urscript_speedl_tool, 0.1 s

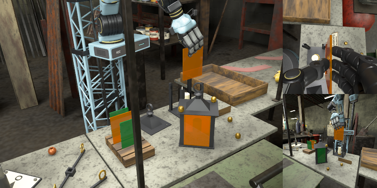R 220 343 1201, 41 90 12, 47 -10 -88, 0, tips 0 -12 175, 30 10 178, 0 10 178, -30 9 178. Base. Camera 1486, -3 42 90, 100 6 0

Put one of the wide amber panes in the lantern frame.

speedl(in_tool([-0.030, -0.015, 0.080, 0.00, 0.00, 0.00]), a=5)
rq_move(255)
set_thumb([0.000, 0.000, 0.000])
set_index([0.000, 0.000, 0.000])
set_middle([0.000, 0.000, 0.000])
set_ring([0.000, 0.000, 0.000])
set_base([0.000, 0.000, 0.00])
